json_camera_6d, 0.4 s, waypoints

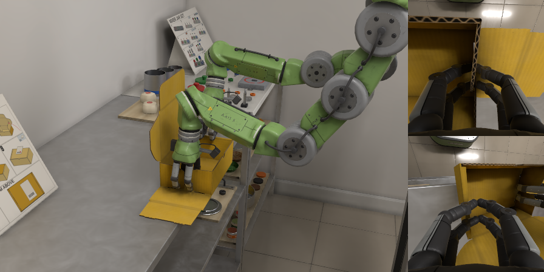R 11 -3 1619, -15 99 3, -27 -1 -96, 0, tips 18 -3 146, 18 9 148, -18 10 149, -18 -1 145. L -55 142 1458, -9 91 40, -30 36 -88, 0, tips 18 2 145, 18 -13 143, -18 -7 143, -18 6 143. Base. Camera 720, 3 -92 -39
{"right": {"position": [0.011, -0.003, 1.619], "rotation": [0.952, 0.153, -0.266, -0.268, -0.006, -0.963], "gripper": 0.000, "thumb": [0.018, -0.003, 0.146], "index": [0.018, 0.009, 0.148], "middle": [-0.018, 0.010, 0.149], "ring": [-0.018, -0.001, 0.145]}, "left": {"position": [-0.055, 0.142, 1.458], "rotation": [0.949, 0.199, -0.242, -0.301, 0.363, -0.882], "gripper": 0.000, "thumb": [0.018, 0.002, 0.145], "index": [0.018, -0.013, 0.143], "middle": [-0.018, -0.007, 0.143], "ring": [-0.018, 0.006, 0.143]}, "base": [0.000, 0.000, 0.000]}

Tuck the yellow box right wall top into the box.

{"right": {"position": [0.013, 0.025, 1.630], "rotation": [0.952, 0.146, -0.267, -0.270, 0.002, -0.963], "gripper": 0.000, "thumb": [0.018, 0.022, 0.129], "index": [0.018, -0.032, 0.118], "middle": [-0.018, -0.034, 0.116], "ring": [-0.018, 0.032, 0.119]}, "left": {"position": [-0.054, 0.144, 1.458], "rotation": [0.950, 0.195, -0.244, -0.301, 0.361, -0.882], "gripper": 0.000, "thumb": [0.018, -0.002, 0.143], "index": [0.018, -0.007, 0.140], "middle": [-0.018, 0.005, 0.138], "ring": [-0.018, -0.007, 0.136]}, "base": [0.000, 0.000, 0.000]}
